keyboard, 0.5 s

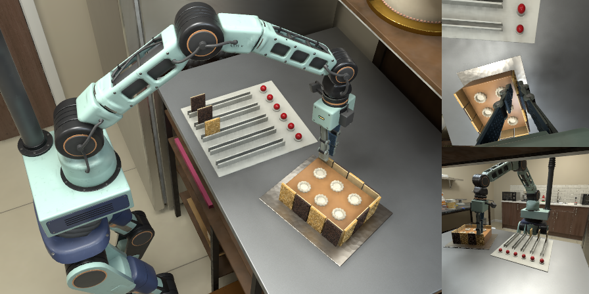R 296 1034 854, 6 99 -9, 73 1 68, 17. Base. Camera 1140, 0 77 64, 100 -1 0

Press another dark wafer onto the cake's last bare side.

> a81 r16 w47 i2 e24 z5
